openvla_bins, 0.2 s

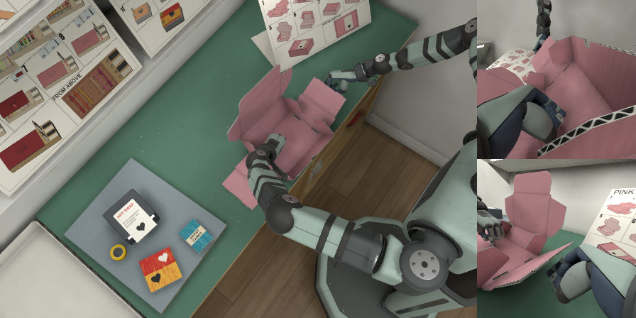R 301 -215 1464, -44 78 46, -86 -51 6, 0, tips 17 37 67, 15 38 103, 5 36 63, -8 33 56. L 134 -30 1432, 13 23 96, -45 88 -15, 0, tips 18 -37 68, 15 -40 104, 5 -36 62, -8 -34 55. Base. Camera 2119, -4 -40 -92

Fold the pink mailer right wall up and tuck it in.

148 115 120 149 136 124 0 128 128 128 127 129 129 128 128 128 128 128 128 128 128 128 128 128 128 0 128 128 128 128 128 128 128 128 128 128 128 128 128 128 128
